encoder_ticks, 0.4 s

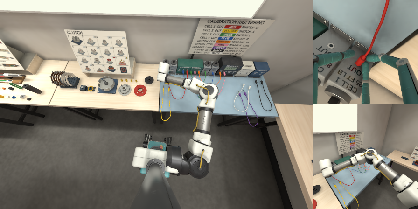R joints 107 12 -116 83 70 -61 -17, 808 18 47, 54 -2 -84, -11 99 -10, 21, tips 0 -33 199, 7 4 200, -8 4 199. Torso joints 285. Base. Camera 114 4 923, 36 5 -93, 13 -99 0
3268,2187,731,2995,2842,1358,1856,21,0,-33,199,7,4,200,-8,4,199,285,0,0,2048

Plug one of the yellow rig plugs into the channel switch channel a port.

3299,2207,732,3053,2848,1340,1880,21,0,-33,199,8,5,200,-7,4,200,285,0,0,2048
